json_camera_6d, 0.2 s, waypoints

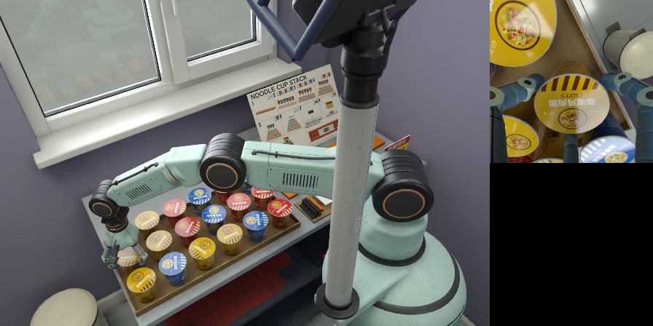R -341 283 1153, 4 76 65, -88 -28 38, 73, tips 0 -44 147, 39 22 146, -39 22 147. Base. Camera 1014, -4 -76 -65
{"arm": {"position": [-0.341, 0.283, 1.153], "rotation": [-0.473, 0.587, -0.657, -0.880, -0.283, 0.381], "gripper": 0.073, "thumb": [0.000, -0.044, 0.147], "index": [0.039, 0.022, 0.146], "middle": [-0.039, 0.022, 0.147]}, "base": [0.000, 0.000, 0.000]}

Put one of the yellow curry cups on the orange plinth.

{"arm": {"position": [-0.341, 0.282, 1.153], "rotation": [-0.473, 0.587, -0.657, -0.880, -0.283, 0.381], "gripper": 0.055, "thumb": [0.000, -0.034, 0.145], "index": [0.026, 0.015, 0.144], "middle": [-0.026, 0.015, 0.144]}, "base": [0.000, 0.000, 0.000]}
